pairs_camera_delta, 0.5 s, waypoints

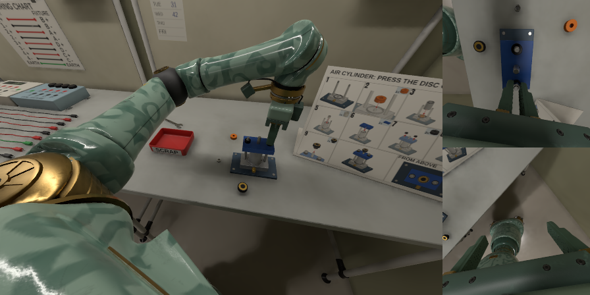R 400 81 111, 0 72 69, 75 46 -48, 110. L 141 -25 417, 0 72 69, 38 -64 67, 12. Base. Head 42 44. Camera 399, 0 -72 -69

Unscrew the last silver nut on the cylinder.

R: position x=+0 y=-1 z=+0 rotation rx=+0.1 ry=+0.1 rz=-0.1 | L: position x=+0 y=+0 z=+0 rotation rx=+0.5 ry=-43.3 rz=-41.0 grip=-12 | base forward=+0 left=+0 turn_left=+0.0
